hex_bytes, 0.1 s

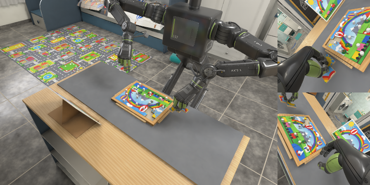R -47 594 923, 0 100 0, -16 0 -99, 22, tips 15 28 124, 24 66 125, 7 65 125, -10 40 66, -21 39 59. L 219 649 658, 0 100 0, 90 -1 44, 5, tips 15 -37 125, 24 -55 126, 7 -58 126, -10 -40 64, -21 -39 58. Base. Camera 732, 2 65 76, 100 -3 0

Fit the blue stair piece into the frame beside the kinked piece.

800800800800800800C408008008008008008008008008008008008008008008008707797FA7FA80160EFFF800800800800800800800800800800800800800800800800800800
